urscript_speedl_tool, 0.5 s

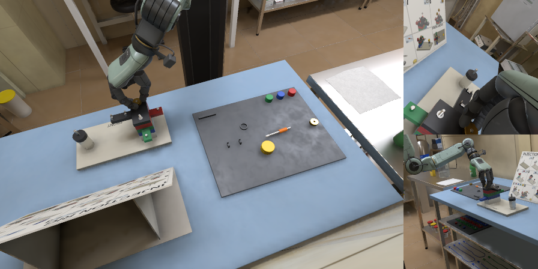R -211 469 414, 0 100 0, -96 0 -29, 11, tips 10 41 147, 31 66 148, 6 76 150, -14 52 68. Base. Camera 600, -4 85 53, 100 4 0

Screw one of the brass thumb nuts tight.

speedl(in_tool([0.000, 0.000, 0.000, 0.00, 0.00, 0.00]), a=5)
rq_move(208)
set_thumb([-0.011, -0.035, 0.005])
set_index([0.003, 0.022, 0.003])
set_middle([0.000, 0.027, 0.004])
set_ring([0.000, -0.002, 0.003])
set_base([0.000, 0.000, 0.000])
